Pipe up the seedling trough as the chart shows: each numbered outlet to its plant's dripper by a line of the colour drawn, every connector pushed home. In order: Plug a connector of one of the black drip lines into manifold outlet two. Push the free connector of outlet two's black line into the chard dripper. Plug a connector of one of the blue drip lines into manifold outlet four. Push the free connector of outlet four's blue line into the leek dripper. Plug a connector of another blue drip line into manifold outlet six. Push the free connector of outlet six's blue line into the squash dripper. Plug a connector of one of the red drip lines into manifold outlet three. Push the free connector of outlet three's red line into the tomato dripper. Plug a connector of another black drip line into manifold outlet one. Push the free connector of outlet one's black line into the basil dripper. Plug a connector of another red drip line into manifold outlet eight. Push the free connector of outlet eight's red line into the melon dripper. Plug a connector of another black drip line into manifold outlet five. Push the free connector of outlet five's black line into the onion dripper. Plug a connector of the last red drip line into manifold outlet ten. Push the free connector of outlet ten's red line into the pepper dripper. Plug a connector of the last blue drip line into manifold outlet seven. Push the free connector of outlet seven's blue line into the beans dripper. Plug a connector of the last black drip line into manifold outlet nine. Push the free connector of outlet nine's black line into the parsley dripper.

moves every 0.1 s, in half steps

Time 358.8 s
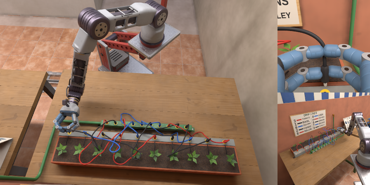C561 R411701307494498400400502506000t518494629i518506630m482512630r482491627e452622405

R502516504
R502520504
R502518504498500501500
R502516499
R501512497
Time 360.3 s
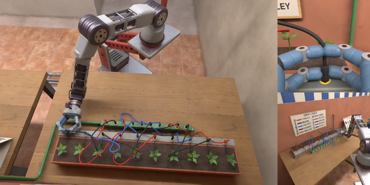C561 R411710307494497400400501506000t518494629i518506630m482512630r482491627e450629403

R501514502
R501506502
R500502500
R500500500
R500500500
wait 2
Rt500515489i500475480m500474481r500522487
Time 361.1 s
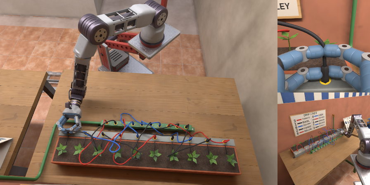C561 R411709307494498400400501506000t518494629i518506630m482512630r482491627e450628403

Rt500506495i500487490m500485490r500512495
Rt500495500i500503499m500498498r500499502
Rt500491502i500510501m500503500r500494504
Rt500491502i500511500m500503499r500493504
Rt501493502i500510501r500493504
Rt500498500i500503500r500497501
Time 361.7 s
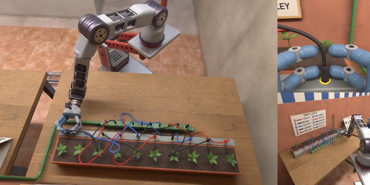C561 R411709307494498400400501506016t518484631i518516630m482515630r482484631e450628403

Rr500500499
R500500504r500501499
R501500511
R501498522t500497500i500503500m500504500r500497500
R502496532t500496500r500496500
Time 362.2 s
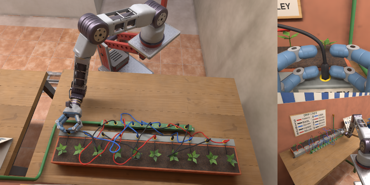C561 R411709309494498400400501506018t518483630i518517630m482517630r482484630e450628404

R502492543
R503490554t500495500i500505500m500505500r500495500
R505482577t500493500i500508500m500508500r500492500
R504474606t500490500i500511500m500510500r500490500
R506470625t500489503i500511503m500511503r500489503
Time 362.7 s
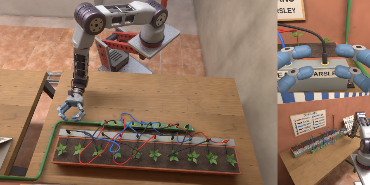C561 R412705327493498400400501507036t518474630i518526630m482526630r482474631e446619413

R507468631t500489508i500512508m500512508r500488508
R508468609509510511500t500490511i500511511m500511511r500488511
R507470569527528525500t500490513i500511513m500508512r500488513
R510476535544540539500t500492509i500508509m500508509
R510480522555542543500t500495504
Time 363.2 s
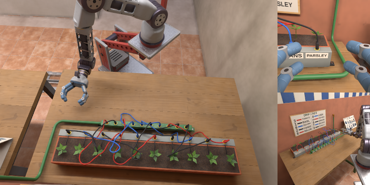C561 R414698349476512404404484522072t518457646i518544645m482542645r482455646e451599424

R508484518561538542500i500501501r500499501
R507486519565534541500
R505490520567528535500
R503492521569524526500
R503494521567522516500
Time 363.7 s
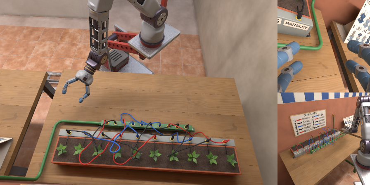C561 R413696355444546431423441524075t518455646i518545647m482545647r482454647e474579423

R505494520555516501500
R502496519545512488500
R498494521538510483500
R501494522528504465500
R501492530517500446500
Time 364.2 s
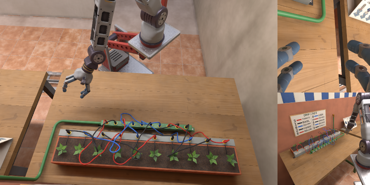C561 R414696362445573459418443507075t518455646i518545647m482545647r482454647e484571427

R499490531505498449500
R500494520498498468500
R500498509493496481500
R498500505492496486500
R496500506490498487500
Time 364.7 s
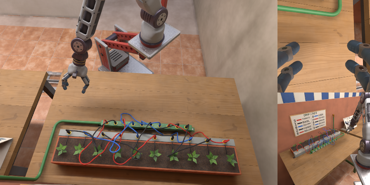C561 R415695366469585458405468505075t518455646i518545647m482545647r482454647e481569434

R498500505492498488500
R499498507492498488500
R501498506494496487500
R499498507493498485500
R499498507493498485500
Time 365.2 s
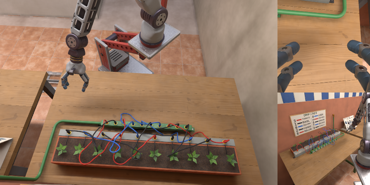C561 R415694368479585452402479505075t518455646i518545647m482545647r482454647e478569437

R499500507492498486500
R500500513478496481500
R499500516462496475500
R496502515461498478500
R497506508472500487500
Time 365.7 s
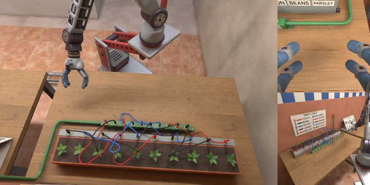C561 R415694370494575434400497506075t518455646i518545647m482545647r482454647e470572441

R500504504485500496500
R499502503
hold
hold
hold
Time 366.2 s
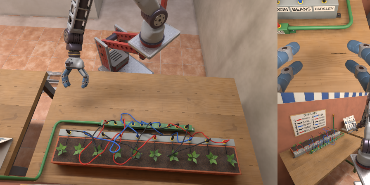C561 R415695371496571429400500506075t518455646i518545647m482545647r482454647e467574442

hold
hold
hold
hold
hold
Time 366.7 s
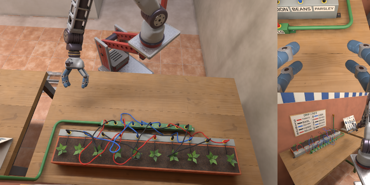C561 R415695371496571429400500506075t518455646i518545647m482545647r482454647e467574442

done
